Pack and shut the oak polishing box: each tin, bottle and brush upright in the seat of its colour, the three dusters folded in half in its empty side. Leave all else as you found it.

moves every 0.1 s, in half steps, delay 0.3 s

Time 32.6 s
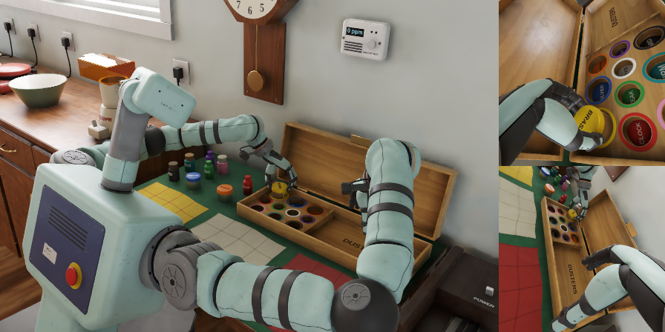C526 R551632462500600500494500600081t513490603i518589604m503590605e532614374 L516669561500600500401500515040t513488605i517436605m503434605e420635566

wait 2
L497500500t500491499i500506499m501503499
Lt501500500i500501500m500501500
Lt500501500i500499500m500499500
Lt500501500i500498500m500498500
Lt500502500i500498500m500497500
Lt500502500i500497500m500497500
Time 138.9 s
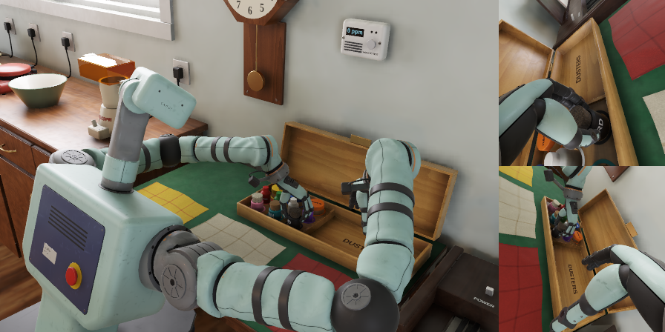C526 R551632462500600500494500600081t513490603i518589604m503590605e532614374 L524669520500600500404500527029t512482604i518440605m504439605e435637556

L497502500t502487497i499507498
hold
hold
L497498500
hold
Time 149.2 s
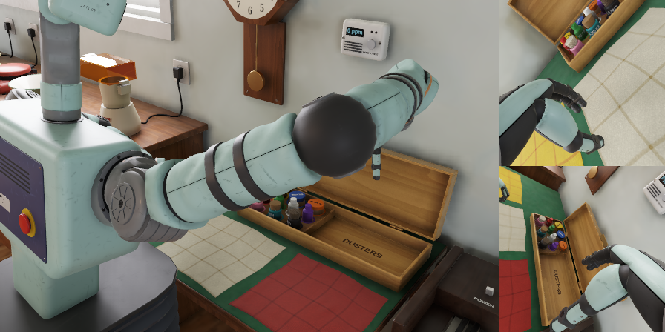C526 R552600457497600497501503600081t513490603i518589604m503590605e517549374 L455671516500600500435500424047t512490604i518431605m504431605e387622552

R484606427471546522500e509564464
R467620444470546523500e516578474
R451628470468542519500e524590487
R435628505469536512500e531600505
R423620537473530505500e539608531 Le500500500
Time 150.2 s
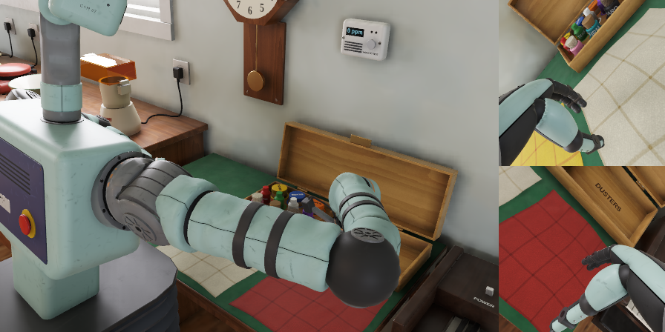C526 R532657443462586465556551566081t513490603i518589604m503590605e527589368 L455671516500600500435500424047t512490604i518431605m504431605e387622552

R411496594525498468500e522514614 L497498500
R419484583529496472500e513502606
R427478566532494478500e507494592
R438478548529494484500e502488576
R453480535524494489500e499488557
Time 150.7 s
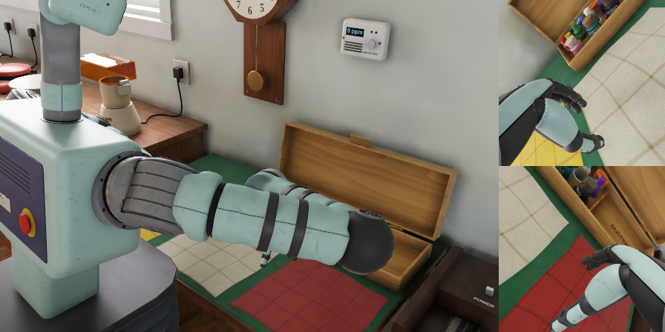C526 R508664471488597478568524569081t513490603i518589604m503590605e536602398 L455671517500600500435500424047t512490604i518431605m504431605e387622552

R468484522515496495500e500488535
R483490509510498498500e499494516
R493496502
hold
hold
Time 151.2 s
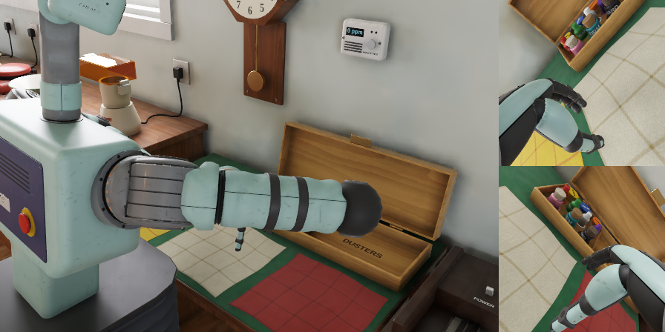C526 R495660482500600499566501575081t513490603i518589604m503590605e536599417 L455672517500600500435500424047t512490604i518431605m504431605e387622552

hold
R499496499
hold
R497494497
R497494497
hold
R499496499
hold
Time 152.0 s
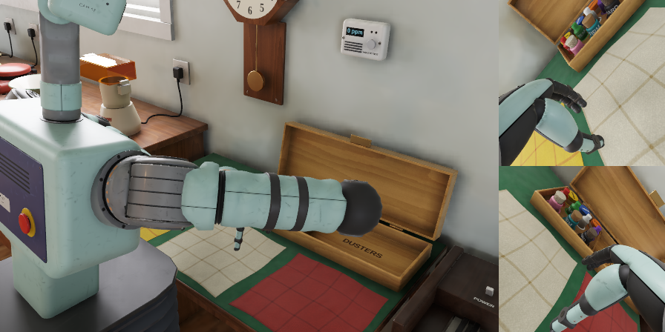C526 R495659482500600500566500575081t513490603i518589604m503590605e536599417 L455671517500600500435500424047t512490604i518431605m504431605e387622552

Rt500501500i500499500m500499500
R499498499
R497502500i500497501 L499498499
R497506500t500502501m500497500 L499500499
R497510500t500504501i500497501m500499500 L499502499
R494514500t500506501i500495500m500495500 L499504499
R493518502t500506501i500494500m500494500 L500506500
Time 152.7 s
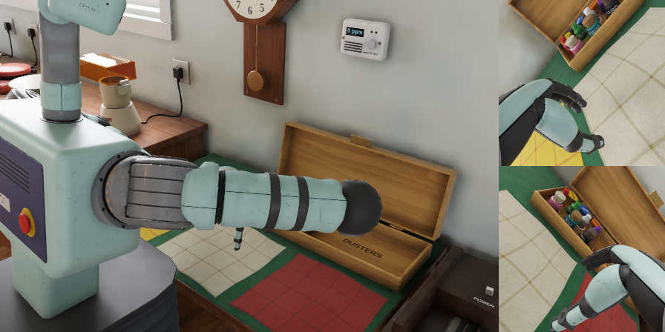C526 R495659482500600500566500575081t513491603i518588605m503589605e536599418 L455672516500600500435500424047t512490604i518431605m504431605e387622552

R494522503t500506500m500489500 L500506500
R494526503t500505500i500495500m500494500 L500508500
R493528502500498500500t500510500i500491500m500492500 L500508500
R496526502t500510500i500489500 L499508499
R496526502500500500500t500504500i500495500m500495500 L499508499
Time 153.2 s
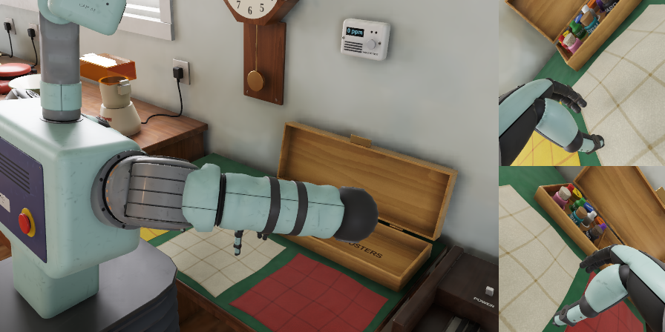C526 R494664483500600500566500575071t513498605i518580605m503582605e535603418 L455673517500600500435500424047t512490604i518431605m504431605e387623552

R496528502t500504500i500496500m500495500 L500508500
R497526500t500503500m500495500 L500508500
R497524500t500505500i500496500m500499500 L500506500m500501500
R497518500t500499500i500499500m500499500e497508506 L499504499
R499514499t500504500i500497500m500498500 L499504499e507496501
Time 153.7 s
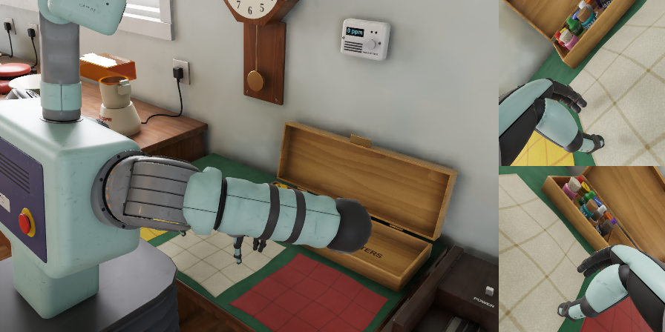C526 R493673484500600500565500576052t513507605i518571605m504573605e533609419 L456677517500600500435500424047t512490604i518431605m504431605e386624551

R499510499t499500500i500501500m500498500 L499502499e507496501
R499504499
Rt500499500 L499498499
hold
hold
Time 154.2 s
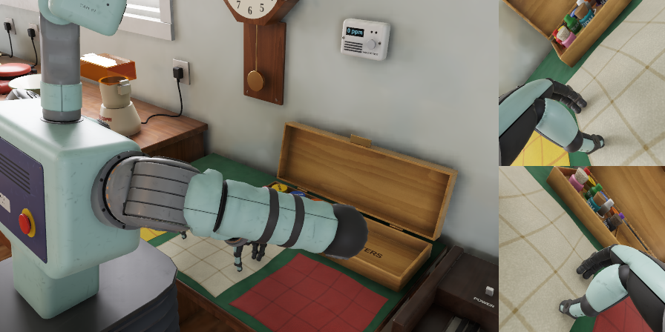C526 R493678484500600500565500576045t513511605i518567605m504569605e532612420 L456679517500600500435500424046t512490604i518431605m504432605e387625551

hold
R499498499 L499500499
hold
R499498499 L499502499
hold
L499504499m500499500
R500498500 Lt501499500
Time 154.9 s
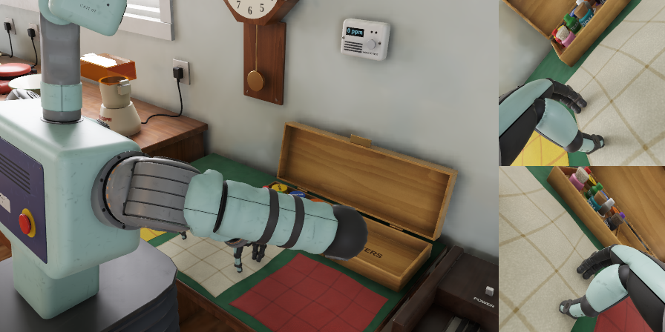C526 R493679484500600500565500576046t513510605i518569605m504569605e532612419 L456679517500600500435500424046t512490604i518431605m504432605e387625551

L499502499
Rt500501500i500499500m500499500 Lt501498500i500501500m500500501
R499498499t500505500i500495500m500495500 Lt501495501i500505501m500504501
Lt500495500
Ri500495500m500495500 Li500505500m500505500
R500500500t500505500i500495500m500495500 L499502499t500495500i500505500m500505500
Rt500505500i500495500m500495500 Lt500495500i500506500m500505500
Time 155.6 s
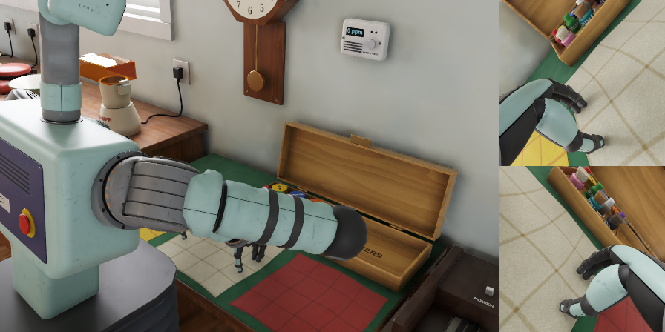C526 R493679484500600500565500576042t513512605i518566605m504567605e532612419 L456679517500600500435500424045t512490605i518433605m503432605e387625551

R499498499i500495500m500495500 Lm500505500
Rt500506500i500494500m500495500 Lt500495500i500506500m500505500
Rt500506500i500494500m500495500 Lt500495500i500507499m500505500
Rt500506500i500494500m500495500 Lt500495500i500508499m500505500
Rt500507499i500494500m500495500 L497502497t500495500i500508499m500505500
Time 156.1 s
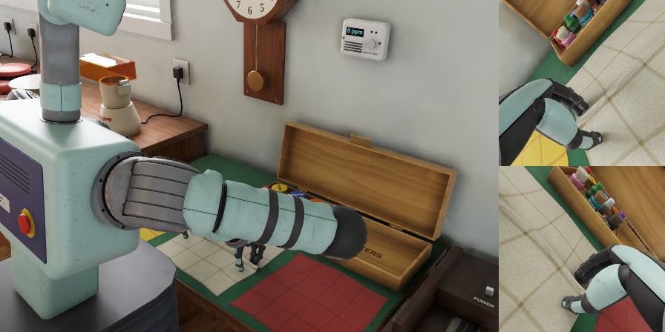C526 R493679484500600500565500576031t513516605i518559605m504560605e532612419 L456679517501600500435501424035t512485605i518437606m503437605e387625551

Rt500507499i500494500m500495500 Lt501494500m500505500
Rt500507500i500494500m500495500 Lt501494500i500505500m500505500
Rt500505500i500493500m500495500 Lt501493499i500504500m500505500
Rt500505500i500493499m500495500 Lt501497499i500504500m500505500
R499500499t500506500i500492499m500494500 L499500501i500505500m500505500
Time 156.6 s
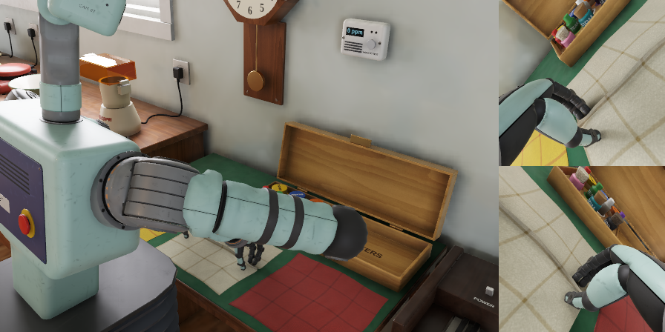C526 R493679484500600500565500576016t513524605i518552606m504553605e532612419 L456679517500600500435500424024t512482605i518446605m503444605e387625551

Rt500506500i500492499m500494500 Li500505500m500505500
Rt500506500m500494500 L499502499i500505500m500505500
Rt500508499i500494498m500494499 Li500506500m500505500
R499498499t500504499m500493499 Li500506500m500505500
Rt500508498m500498499 Li500504499m500505500
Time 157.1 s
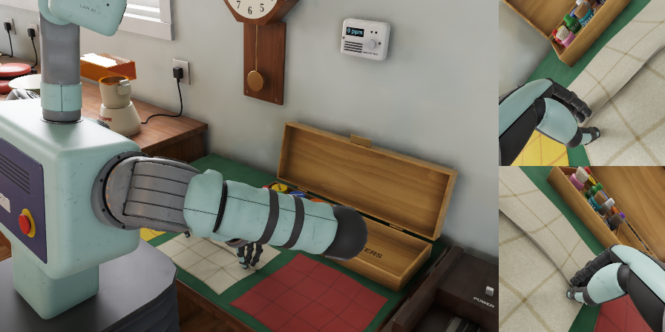C526 R493679484500600500565500576003t513529606i518543606m504546606e532612419 L456679517500600500435500424015t513479604i518452606m503451605e387625551

Rt502521492i498488495m500495497 Li500501499m500505500
Rt504533485i497482490m501492494 Lm500506500
Rt505537480i496478487m501489494 Lt500497500i500502500m500501500
Rm500489494 Lt501484496i499511496m500504497
Lt502472490i498519491m501507495
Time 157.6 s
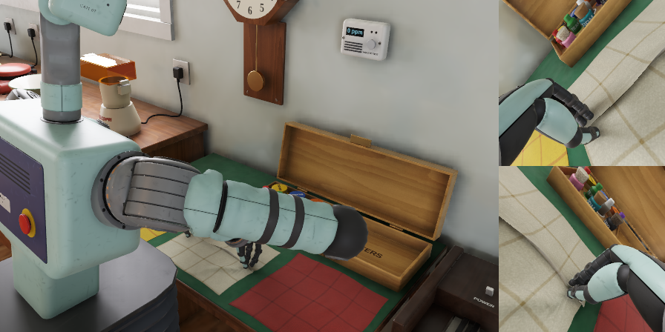C526 R493679484500600500565500576000t512531605i518540605m504541605e532612419 L456679517501600500435501424009t513479604i518456605m503458605e387625551

Lt503468486i497522488m501510494
Lt503472487
R499500499 Li497521488
L499502499t503472486i497522487m501510494
R499498499 L499504499i497523487m501511494
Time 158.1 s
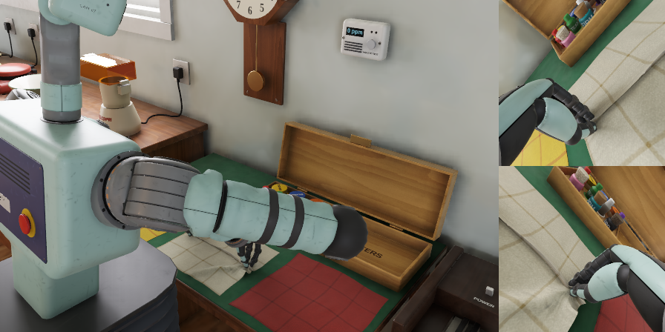C526 R493679484500600500565500576000t511534605i518539605m504541605e532612419 L456679517500600500435500424000t514471603i518459605m504460604e387625551

L499504499501500501500t503471486
L497502497i497523487
Lm501510495
Lt503470485i497523486
hold
Lm501510494
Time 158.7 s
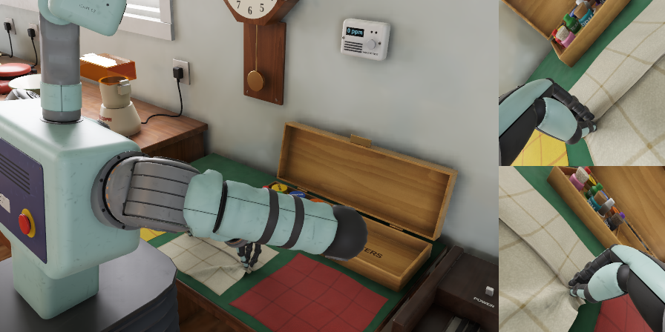C526 R493679484500600500565500576000t511534605i518539605m504542605e532612419 L456679517500600501435501424000t514471603i518459605m503462604e387625551

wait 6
L497502500
hold
hold
R499496499 L499498499
R499494499 L499496499
R500488500 L499490499
R499482499 L497484497
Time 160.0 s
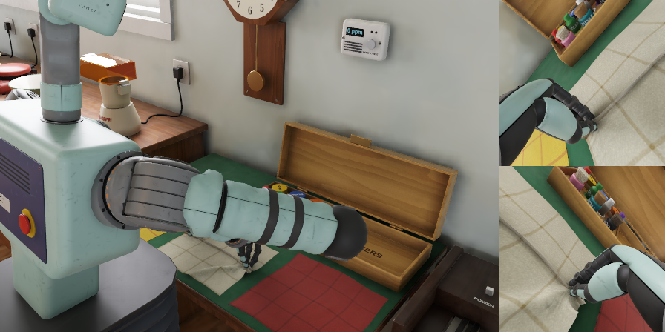C526 R493679484500600500565500576000t511534605i518539605m504542605e532612419 L456679517500600501435500424000t515471604i518459605m504465604e387625551

R499476499 L497476497
R499472499 L499472499
R499468499 L499468499
R497466500 L497464500
R500464500 L499464501
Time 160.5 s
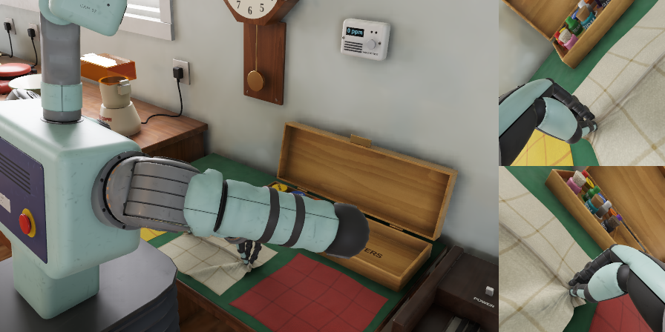C526 R493676484500600500565500576000t511534605i518539605m504542605e533611419 L456676517500600500435500424000t514471603i518459605m504465604e387624551

R499464499 L500466500e506478508
R499466499 L499466499e507478510
R499466499 L497464497e506480508
R499466499 L499466499e506482508
R497464500 L500464500
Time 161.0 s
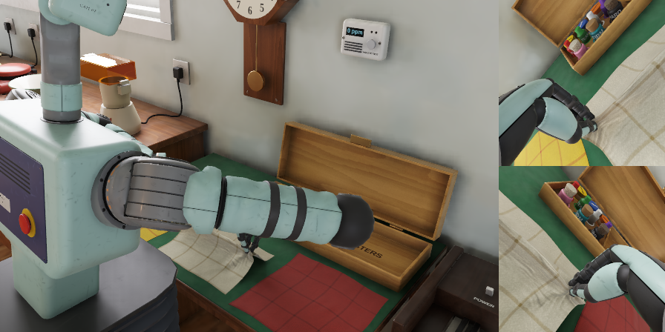C526 R493667484500600500565500576000t511534605i518539605m504542605e534606419 L456668517500600500435500424000t514471603i518459605m504465604e388620553

R500464500 L499464499
R499466499 L499464499
R497464500e504470507 L499464499
R499464499 L499466499
R499466499 L499466499
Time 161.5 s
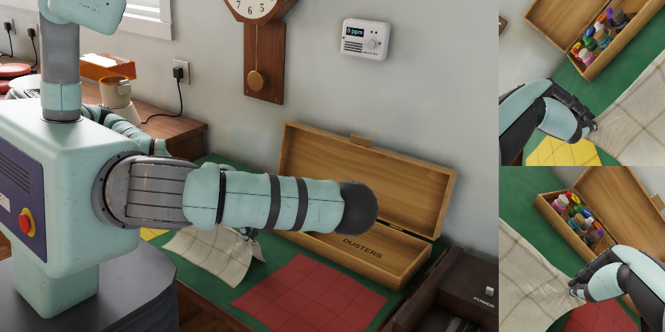C526 R493658484500600500565500576000t511534605i518539605m504542605e535600420 L456658517500600501435500424000t514471603i518459605m504465604e390615555

R499466499 L497464497
R499468499 L497466497
R499470499 L499470499
R499474499 L499476499
R499480499 L499480499
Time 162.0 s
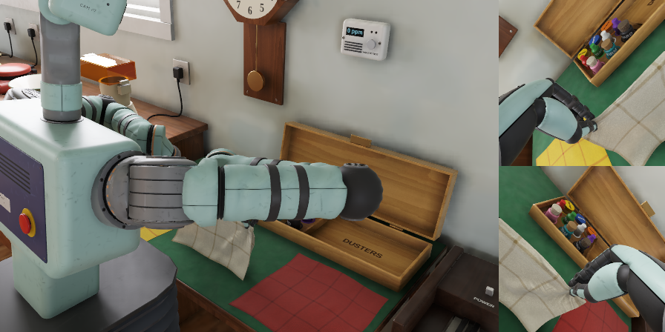C526 R493649484500600500565500576000t511534605i518539604m504541605e536592421 L456649517500600500435500424000t514471603i518459605m504465604e393608557

R497486500 L497484500
R497490500 L497490500499500499500
R499494499
R499496499
hold
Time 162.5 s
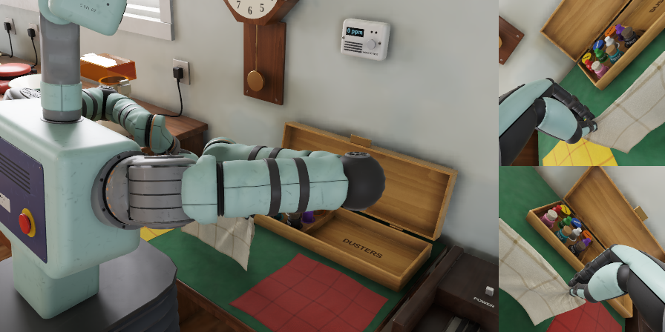C526 R493644484500600500565500576000t511534605i518539604m504541605e536588421 L456644517500600501435500424000t514471603i518459605m504465604e394603558

hold
hold
hold
R499498499
hold
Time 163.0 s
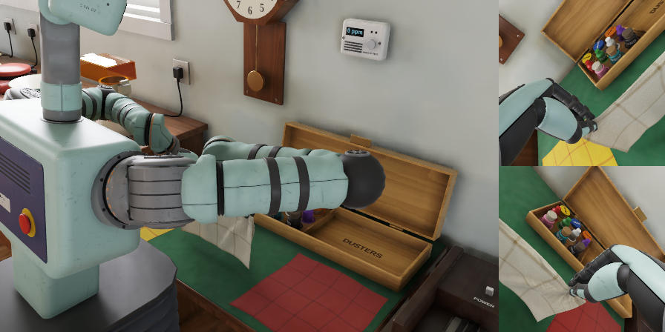C526 R493643484500600500565500576000t511534605i518539604m504541605e536587421 L456643517500600500435500424000t514471603i518459605m504465604e394603558

hold
hold
hold
hold
hold
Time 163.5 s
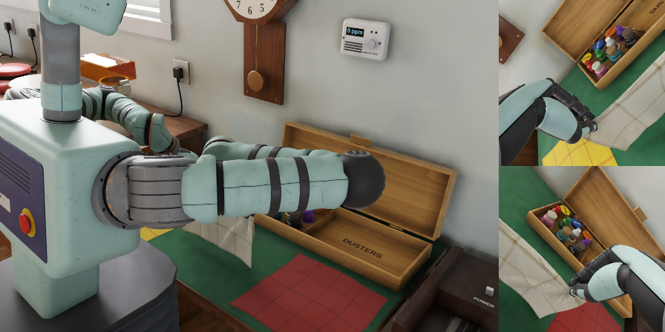C526 R493643484500600500565500576000t511534605i518539605m504541605e536588421 L456644517500600500435500424000t514471603i518459605m504465604e394603558

hold
hold
hold
hold
hold
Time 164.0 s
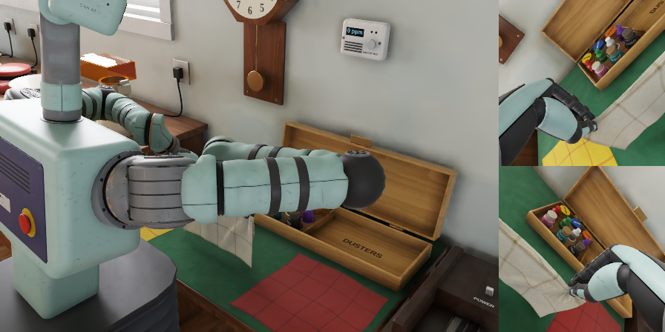C526 R493643484500600500565500576000t511534605i518539605m504541605e536588421 L456644517500600500435500424000t514471603i518459605m504465604e394603558

hold
hold
hold
hold
hold
hold
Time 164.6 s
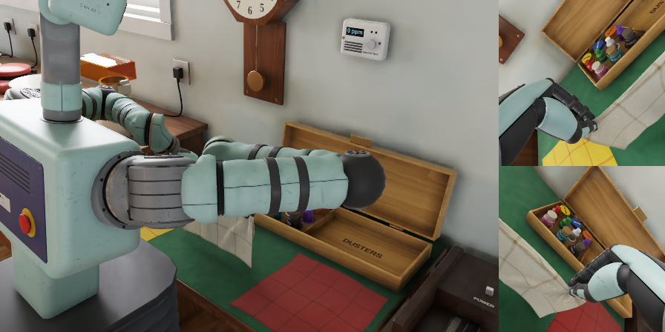C526 R493643484500600500565500576000t511534605i518539605m504541605e536588421 L456644517500600500435500424000t514471603i518459605m504465604e394603558

B500498500
B500495500
L500496497 B500493500
B500493500
R500498497 B500494500
hold
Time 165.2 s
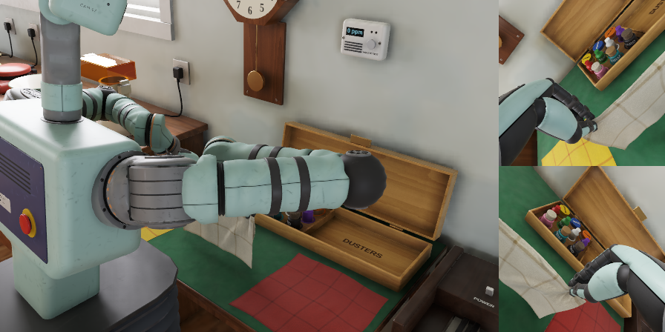C526 R494643483500600500565500576000t511534605i518539605m504541605e537588420 L456644517501600500435500424000t514471603i518459605m504465604e394603557

hold
hold
hold
hold
hold
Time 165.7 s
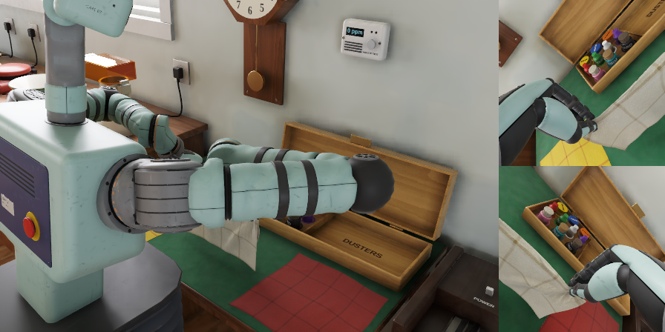C526 R496643482500600500565500576000t511534605i518539604m504541605e539588418 L458643515500600500435500424000t514471603i518459605m504465604e396603556

hold
hold
hold
hold
hold
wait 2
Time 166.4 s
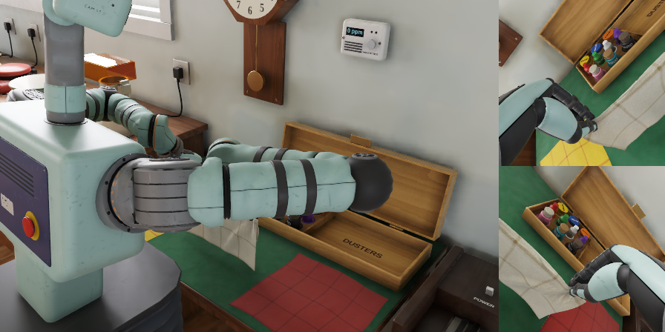C526 R496643482500600500565500576000t511534605i518539604m504541605e539588419 L458643515501600500435500424000t514471603i518459605m504465604e396603556

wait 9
B500501492
B500502475
B500502458
B500503447
B500504445
B500503451
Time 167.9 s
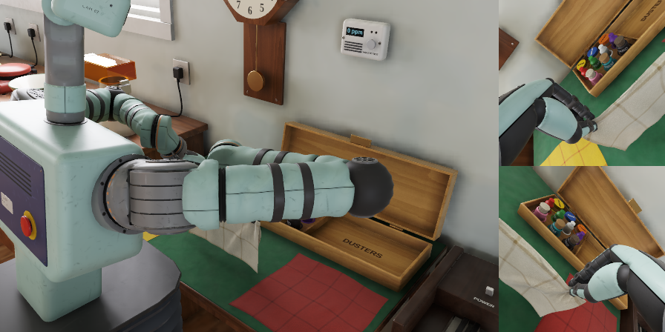C526 R498643478500600500569500572000t511534605i518539604m504542605e538588414 L462643513501600500431500428000t514471603i518459605m504465604e400603556

B500502464
Li496523486 B500501483
Rm500488493
hold
hold
